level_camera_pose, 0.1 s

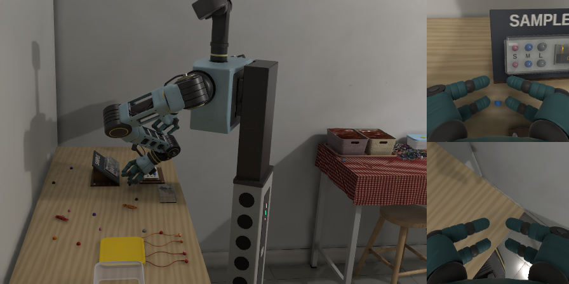R -200 682 2360, -32 91 28, 66 0 75, 21, tips 19 -19 109, 19 18 109, -19 18 109, -19 -18 109. L -305 738 1908, -78 62 -8, -10 0 99, 22, tips 19 19 109, 19 -19 109, -19 -19 109, -19 19 109. Base. Camera 765, 2 29 96, 100 -6 0
R450670840468591528566500575021t500500500i500500500m500500500r500500500 L424684727422562492490500599022t500500500i500500500m500500500r500500500 B500500500

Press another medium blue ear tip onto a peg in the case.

Rr500499500 L423687727422562492490500599022
